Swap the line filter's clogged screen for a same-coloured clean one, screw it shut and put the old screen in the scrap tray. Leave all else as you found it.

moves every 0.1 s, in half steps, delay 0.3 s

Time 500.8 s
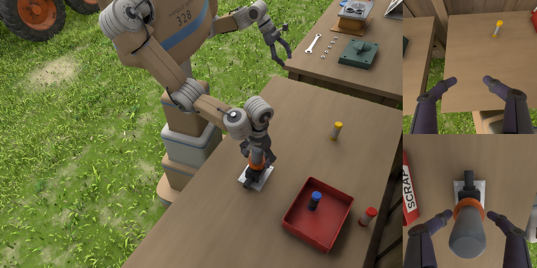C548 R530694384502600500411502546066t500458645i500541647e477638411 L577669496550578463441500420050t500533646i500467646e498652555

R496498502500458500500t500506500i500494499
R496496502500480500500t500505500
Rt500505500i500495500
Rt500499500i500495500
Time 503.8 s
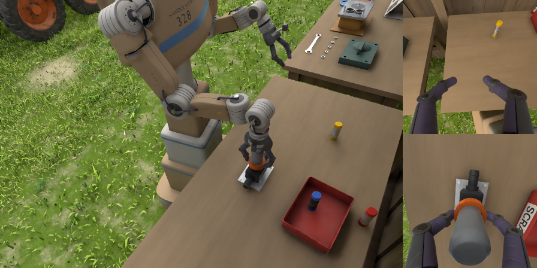C548 R530696383500600500580500440051t500466646i500534646e469643412 L576669495550578463441500420050t500533646i500467646e498652555

R501498506501624502500
R500498504501620502500
R500498504500622500500
R500498504500624500500
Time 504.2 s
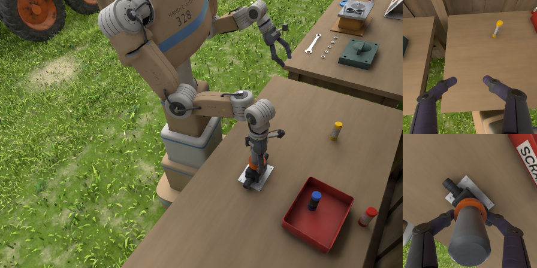C548 R530696384500600500502500400051t500466646i500534646e472641411 L576669495550578463441500420050t500533646i500467646e498652555

R499498503500624500500e521488502
R499498503501622502500e510494502
R498498501501624502500e503498503
R496498502500622500500t500516497i500476494e502498504
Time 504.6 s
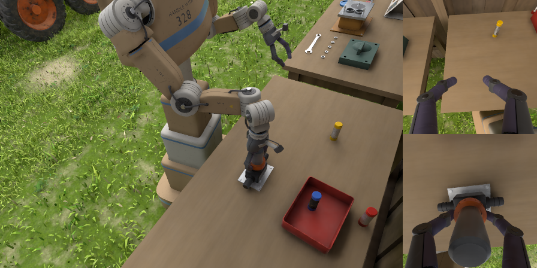C548 R530696384500600500423501436051t500466646i500534646e476638410 L576669496550578463441500420050t500533646i500467646e498652555

R496498502500622500500t500506499i500491499e503500503
R496498502500616500500t500499500i500501500e505498502
R496498502500574500500t500498500i500504500
Rt500497500i500506500
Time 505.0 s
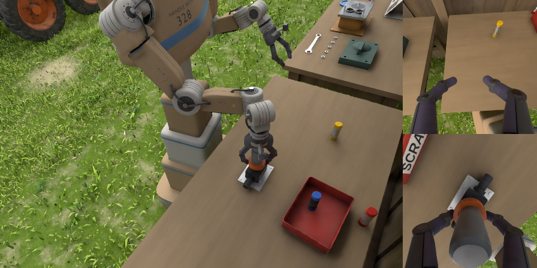C548 R531696384500600500402500519052t500465646i500533646e477638410 L577669496550578463441500420050t500533646i500467646e498652555

R496498502t500497500i500506500
R496498502500500500500t500497500i500504500
R496496502500492500500
R498496501500450500500
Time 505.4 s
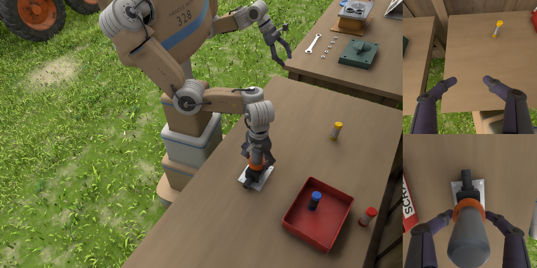C548 R531696384500600500427500568058t500461646i500536646e478637410 L577669496550578463441500420050t500533646i500467646e498652555

R498496501500406500500t500501500
R498496501500384500500t500501500
R496496502499380498500
R496496502499380498500
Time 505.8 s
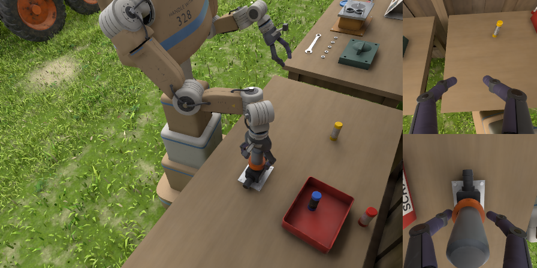C548 R530696384500600500418500557065t500459646i500540646e477638410 L577669496550578463441500420050t500533646i500467646e498652555

R497496499499380498500
R498496501502378499500
R498496501502378499500
R498498501500378500500
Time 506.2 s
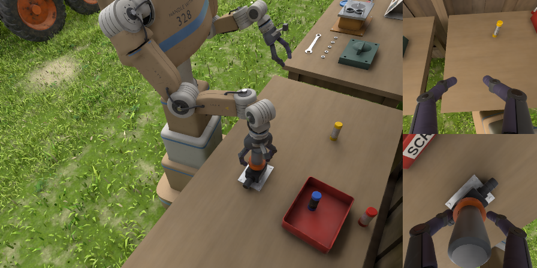C548 R530696384500600500403500475064t500459646i500540646e472641411 L576669496550578463441500420050t500533646i500467646e498652555

R498498501499378498500
R499496503499380498500
R499498503500382500500
R498498501500378500500
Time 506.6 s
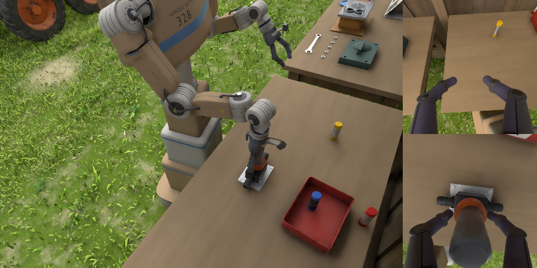C548 R530696384499600500459500409064t500459646i500540646e470642412 L577669496550578463441500420050t500533646i500467646e498652555

R498496501502380499500
R498496501502378499500
R498498501500380500500
R498498501500380500500
